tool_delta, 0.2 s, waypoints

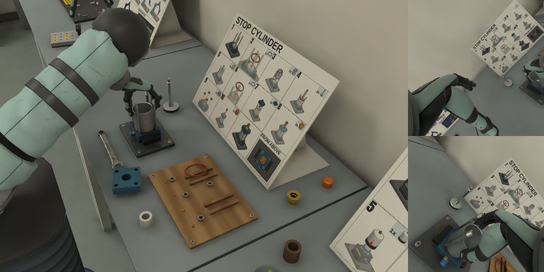R -167 591 829, 1 100 -1, 88 -1 47, 49, tips 13 8 104, 20 70 105, 5 70 105. L -291 373 964, 0 100 0, -88 0 -47, 81, tips 13 10 103, 18 -89 104, 3 -90 105. Camera 687, 0 64 77, 100 0 0

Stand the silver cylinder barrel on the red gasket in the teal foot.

R500501501500500500486t501509499i499495500m500496500 L500500500500500500500
